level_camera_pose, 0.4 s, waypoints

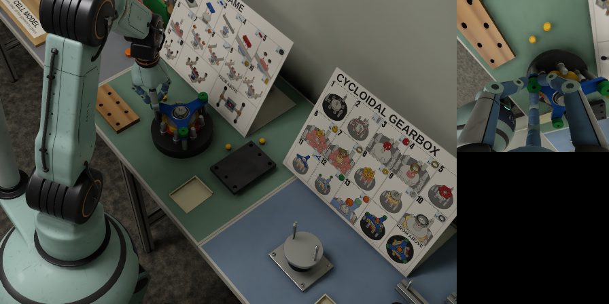R -199 1159 1015, -1 100 -1, 95 0 -32, 18, tips 0 -16 146, 17 7 146, -13 10 145. Base. Camera 1265, 0 81 59, 100 0 0
R450790504499600499595500468018t500500500i500500500m500500500 B500500500

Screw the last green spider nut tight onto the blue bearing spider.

R451789504500600499586500449016t500527484i465485475m527478476
